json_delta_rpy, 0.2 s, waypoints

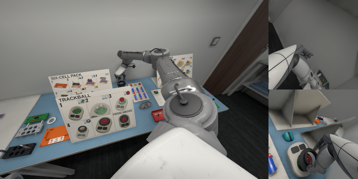R 669 -452 95, 1 0 -100, 8 100 0, 36, tips 13 14 134, 16 82 135, 7 48 68, -11 47 60. L 458 414 513, 91 42 -9, 42 -91 0, 104, tips 9 10 133, 25 -112 135, 6 -113 135, -11 -113 131. Base. Head -46 43. Camera 113 -61 637, 50 -52 -69, -72 -70 0

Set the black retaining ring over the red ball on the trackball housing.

{"right": {"position": {"x": -0.1, "y": 0.3, "z": -9.5}, "grip": 0.20, "thumb": {"thumb_x": 0.0, "thumb_y": 29.0, "thumb_z": -6.0}, "index": {"index_x": 3.6, "index_y": -28.6, "index_z": -6.9}, "middle": {"middle_x": 0.0, "middle_y": -0.5, "middle_z": 0.4}, "ring": {"ring_x": 0.0, "ring_y": 0.1, "ring_z": 0.0}}, "left": {"position": {"x": 0.2, "y": 0.0, "z": -0.1}, "rotation": {"roll": -0.1, "pitch": 0.0, "yaw": 0.0}, "thumb": {"thumb_x": 0.0, "thumb_y": -0.1, "thumb_z": 0.0}}, "head": {"pan": 0.1, "tilt": 0.0}}
